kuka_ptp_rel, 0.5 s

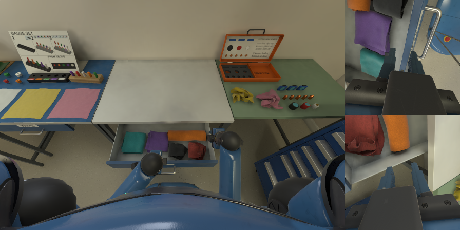R joints 1 -17 141 1 -95 -91, 401 -218 840, 48 0 -88, 88 0 48, 36. L joints -47 -21 142 -13 -108 -48, 281 71 815, 30 0 -95, -95 0 -30, 28. Torso joints 585. Base. Head 0 56. Camera 101 0 1499, 56 0 -83, 0 -100 0

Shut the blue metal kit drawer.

L: PTP_REL {A1 0.51, A2 -1.55, A3 1.16, A4 0.71, A5 0.01, A6 -0.19}
L: GRIP(25.1)
